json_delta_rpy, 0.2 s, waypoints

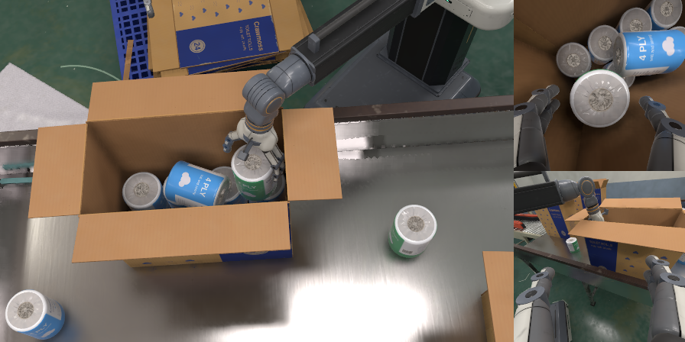R 644 -282 467, 31 86 -40, 93 -36 -4, 126, tips 0 -75 146, 12 74 147, -12 74 147. L 789 70 296, 21 -3 -98, 23 -97 8, 117, tips 0 68 145, 12 -65 147, -12 -67 147. Camera 1153 542 1580, -25 -32 -91, -67 73 -7

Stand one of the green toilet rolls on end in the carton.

{"right": {"position": {"x": 0.0, "y": 0.1, "z": 0.0}, "rotation": {"roll": 0.0, "pitch": -0.1, "yaw": 0.0}}, "left": {"position": {"x": 3.7, "y": 3.3, "z": 42.5}, "rotation": {"roll": 0.4, "pitch": -1.5, "yaw": 0.0}, "grip": 0.93, "thumb": {"thumb_x": 0.0, "thumb_y": -0.1, "thumb_z": 0.1}, "index": {"index_x": 0.0, "index_y": -0.4, "index_z": -0.1}, "middle": {"middle_x": 0.0, "middle_y": -2.0, "middle_z": -2.0}}}
